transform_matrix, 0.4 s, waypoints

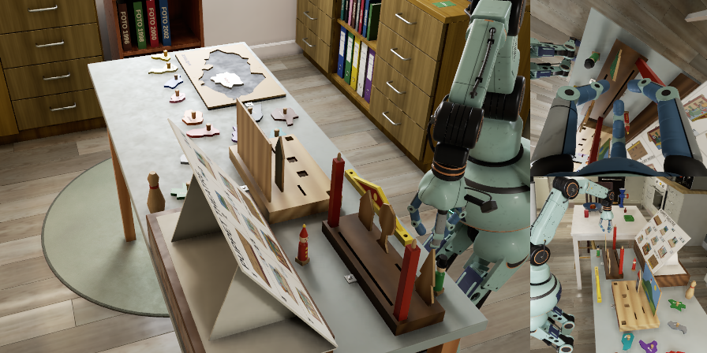R 397 367 1075, 1 0 -100, 100 0 1, 31, tips 0 -23 147, 20 12 147, -20 12 147. Base. Camera 1045 1132 1878, -29 -76 -58, -94 35 1
matrix: 0.003 1.000 0.010 0.397 1.000 -0.003 -0.003 0.367 -0.003 0.010 -1.000 1.075; gripper: 0.031; thumb: 0.000 -0.023 0.147; index: 0.020 0.012 0.147; middle: -0.020 0.012 0.147
base: 0.000 0.000 0.000

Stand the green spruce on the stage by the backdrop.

matrix: 0.003 1.000 0.010 0.392 1.000 -0.003 -0.002 0.367 -0.002 0.010 -1.000 1.051; index: 0.021 0.012 0.147
